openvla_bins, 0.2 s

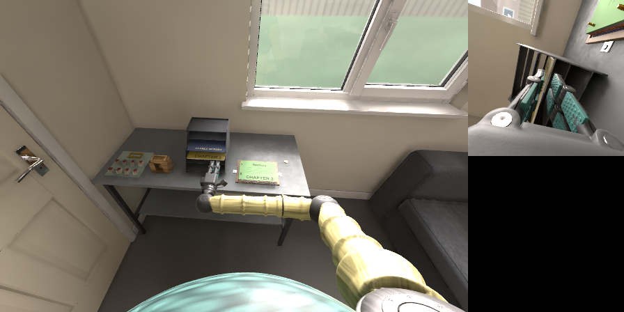R -102 53 968, 10 -68 73, 0 73 68, 16. Base. Head -11 43. Camera 807, 0 -73 -68

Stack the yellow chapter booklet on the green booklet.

128 124 133 128 128 128 36 128 128 128 128 128
